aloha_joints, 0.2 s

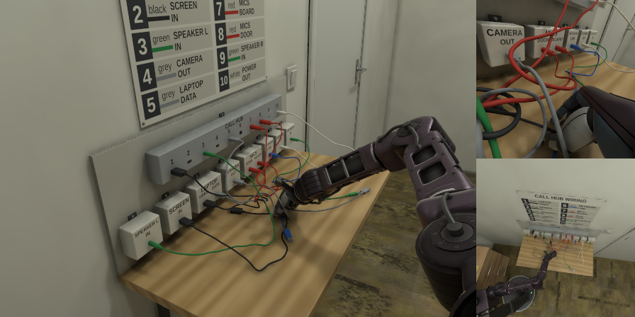R joints 63 109 -102 84 -140 25 -50, 258 -710 872, 52 -7 -85, -12 -99 1, 7, tips 13 26 104, 13 53 106, 5 37 63, -8 34 55, -18 33 50. Torso joints 626. Base. Camera 309 173 1422, 5 -92 -40, -100 -4 -5
[1.100, 1.908, -1.783, 1.465, -2.436, 0.437, -0.872, 0.08, 0.013, 0.026, 0.104, 0.013, 0.053, 0.106, 0.005, 0.037, 0.063, -0.008, 0.034, 0.055, -0.018, 0.033, 0.050, 0.626, 0.000, 0.000, 0.000]

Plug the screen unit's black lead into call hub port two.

[1.099, 1.905, -1.786, 1.462, -2.436, 0.436, -0.872, 0.00, 0.014, 0.033, 0.102, 0.014, 0.043, 0.103, 0.005, 0.037, 0.061, -0.008, 0.034, 0.055, -0.018, 0.033, 0.049, 0.626, 0.000, 0.000, 0.000]
